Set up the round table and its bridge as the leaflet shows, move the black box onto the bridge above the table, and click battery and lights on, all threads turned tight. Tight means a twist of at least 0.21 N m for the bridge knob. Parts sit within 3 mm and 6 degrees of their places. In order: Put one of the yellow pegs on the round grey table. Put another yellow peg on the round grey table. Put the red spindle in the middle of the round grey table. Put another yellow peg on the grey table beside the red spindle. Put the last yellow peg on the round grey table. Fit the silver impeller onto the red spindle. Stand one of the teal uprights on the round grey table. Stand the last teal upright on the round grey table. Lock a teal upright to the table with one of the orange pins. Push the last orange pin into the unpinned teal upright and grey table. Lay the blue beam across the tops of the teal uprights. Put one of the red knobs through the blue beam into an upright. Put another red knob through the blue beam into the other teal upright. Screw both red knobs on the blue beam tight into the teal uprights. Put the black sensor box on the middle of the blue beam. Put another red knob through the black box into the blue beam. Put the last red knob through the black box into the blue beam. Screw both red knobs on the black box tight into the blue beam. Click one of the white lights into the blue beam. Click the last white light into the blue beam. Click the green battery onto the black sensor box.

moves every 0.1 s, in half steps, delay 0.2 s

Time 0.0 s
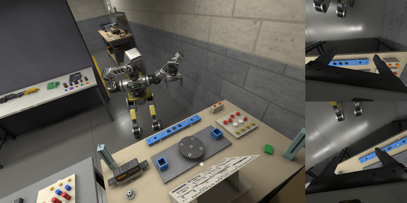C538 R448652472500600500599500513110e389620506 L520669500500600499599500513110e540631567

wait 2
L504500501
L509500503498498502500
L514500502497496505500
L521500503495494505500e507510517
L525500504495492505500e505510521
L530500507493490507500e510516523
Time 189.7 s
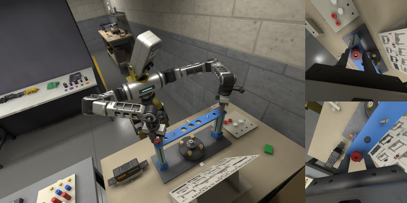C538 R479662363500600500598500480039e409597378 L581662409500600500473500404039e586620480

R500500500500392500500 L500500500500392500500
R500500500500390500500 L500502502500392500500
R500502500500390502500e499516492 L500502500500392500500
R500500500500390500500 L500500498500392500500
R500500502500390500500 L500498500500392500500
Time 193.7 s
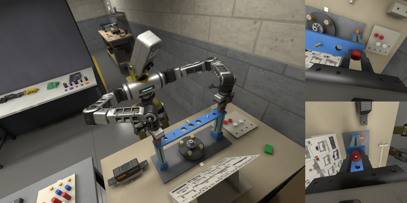C538 R479663363500600500456500590029e407608373 L581663410500600500593500536028e586618481

R498500500500608502500e503480508 L500500500500606500500e500498498
R498500500500608502500 L500500500500608500500
R498500500500610502500 L500500500500608500500
R498500500500610502500e506480509 L500500500500606500500
R498500500500608502500 L500500500500606500500
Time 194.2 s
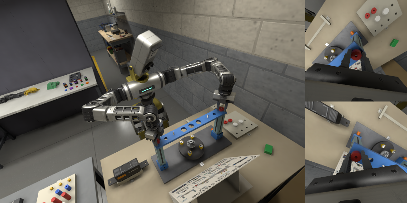C538 R479663363500600500553500585029e407604375 L581663410500600500581500441028e586619481

R498500500500608502500e506478511 L500500500500606500500e500498498
R498500500500608502500 L500500500502606500500
R498500500500600502500 L500500500502598500500
R498500500500590502500e506480509 L500500500502590500500
R500500502500586502500 L500500500502586500500
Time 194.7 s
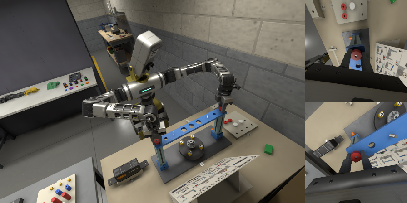C538 R479663363500600500600500500029e408599377 L581663410500600500495500400028e586620481

R500500500500586502500 L498500500502586500500
R498500500500586500500e506480511 L500500500502588500500
R498500500500588500500 L500500500500588500500
R498500500500588502500 L498500500500588500500e500500498
R498500500500584502500 L498500500500582500500
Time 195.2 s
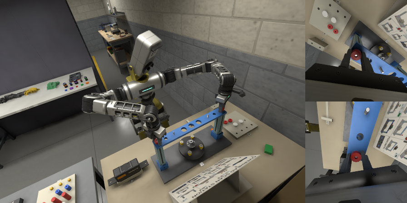C538 R479663363500600500571500429028e410594380 L582663410500600500426500433029e586621480

R500500500500554500500 L500500500500554500500
hold
hold
hold
R500500500500504500511 L500500500500504500510
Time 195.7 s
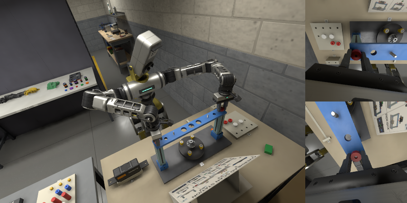C538 R479663363500600500524500403028e411591382 L581663410500600500402500481029e586622480

hold
hold
hold
R500488500 L500488500
R500466500 L500468500
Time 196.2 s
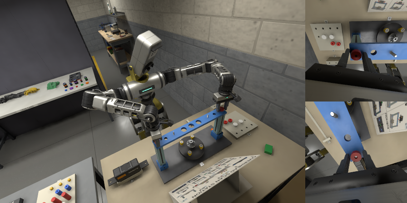C538 R479663363500600500522500403039e411591382 L581663410500600500402500482039e586622480

R494450499500498500507e490480514 L498448502500498500500
R481448497502496498500e478482514 L495438507500496500500
R457478495503496495520 L488460526500490500500
R427530489505494491500 L476506554500482500500e506508550
R409566488504490487509 L472552565e507522572
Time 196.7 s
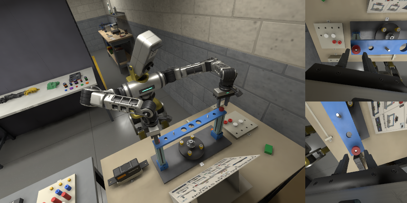C538 R477654363501600501524500403046e408588384 L581653410500600500402500481039e586618479

R405576489504488487500 L476582554500504500500
R405574487504490487500e392582497 L484586537500514500500
R406576484504490489500e389594505 L490568526502514502500
R404576485504490487500e402596518 L492542515502508502500
R405574487504490487500e410586532 L495518507500504500500
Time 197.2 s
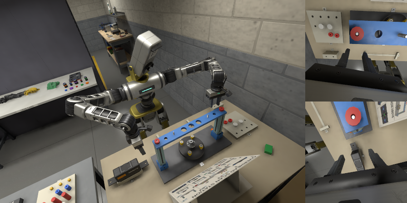C538 R454668360511599505532501405073e382601383 L575666424501600499402500478039e587624494

R407574488504490489500
R411576488504492489500
R432574491503494491500e457552533
R467566495
R491546497
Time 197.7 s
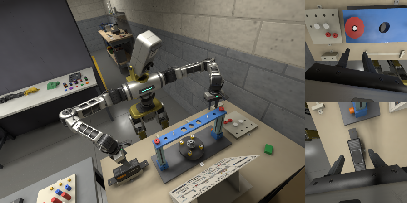C538 R429689356522597510540501408073e359622391 L574671426500600500402500482039e587626496

R502520498 L502500500
hold
R500500500
hold
R500512500
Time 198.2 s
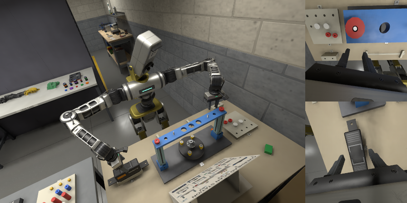C538 R425699355523597511541500409073e357627393 L574671426500600500402500482039e587626496

R500532500
R500550500
R500556500
R498554500
R498550500
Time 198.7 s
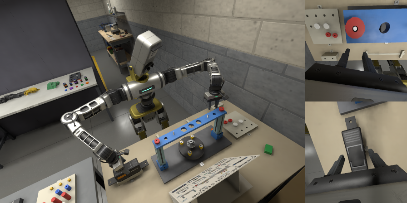C538 R425707355523597511541501409073e358629391 L574671426500600500402500482039e587626496

R500536500
R500516500
R500502500498500498469
hold
R500500500500500500500
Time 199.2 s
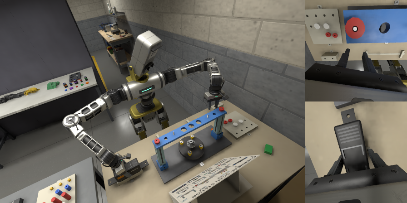C538 R424716355523597511541500409072e361631389 L574671426500600500402500482039e587626496

hold
R500488502 L515506504500492500500
R500466502 L542518512500478500500
R502440500 L570532521500462500500
R502422500 L590548528500448500500
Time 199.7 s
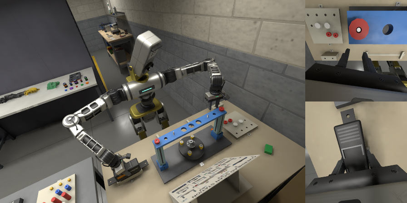C538 R424715355524597510541500409056e360631390 L577672426500600500402500478039e587626496

R516408510 L598562529500440500500
R540400524500498498500 L595572527500438500500
R563400541498494498500 L589582526498438498503
R577406549498492498500 L583592525500438498500
R579408552 L574596523500440498500
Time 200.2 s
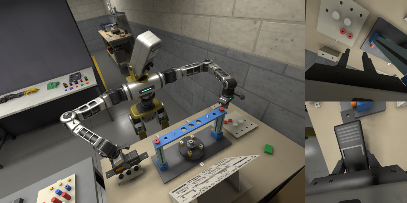C538 R432692360523597510543499410056e358626392 L603690434500600500430500429039e586631504

R579408550500494498500 L568598518500444498500
R579408552498494498500e546450472 L551588512498458498500
R579410552498494498500e554444473 L525574506498480498500
R579412552500494498500e561446474 L506548501
R580412548500494498500e569444477 L498522500500500500500
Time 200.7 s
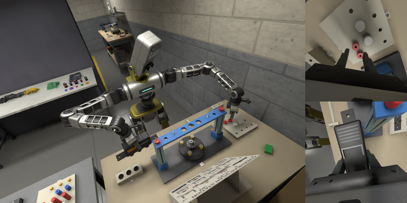C538 R453669374523597510548498412056e370615385 L618714438500600500465500406042e587635499

R586416543e580440481
R597424539498498498500e591440484
R606436530e603448488
R615448520500502498500e612456492
R619460510502504500500e617466498
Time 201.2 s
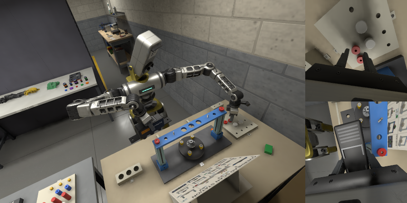C538 R475651385523597510551497414056e387603380 L618717438500600500465500406042e587636498

R622468503502506500500e620476503
R623476499502508500500e621488511
R625478496502508498500e621496519
R623480495502508498500e620504528
R620482493500508498500e621510538
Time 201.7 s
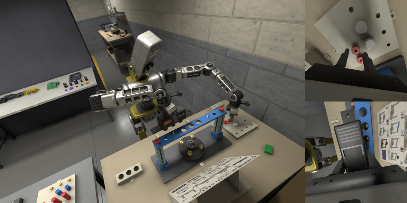C538 R511643387523597511546500411056e426595381 L618717438500600500465500406042e587636498

R594498495500508498500e596518533
R548526496e548522511
R511532494e512514496
R497516492e497506494
R495498497500500500500e498500498
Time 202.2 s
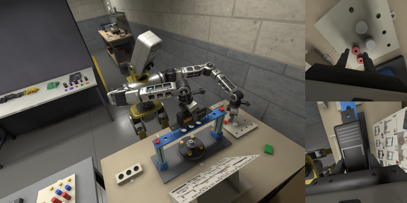C538 R531646387523597511542500409056e446599387 L618717438500600500465500406042e587636498

Re498498500
R498492498
hold
hold
hold
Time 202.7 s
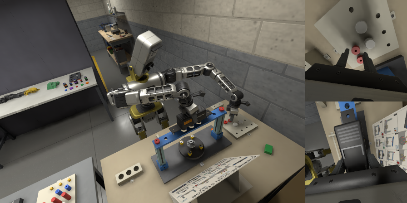C538 R531647387523597511542500409056e446600387 L618717438500600500465500406042e587636498

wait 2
R496494503
R496498501
R496500501
R498502500 L500498502
R498504500
R498504500
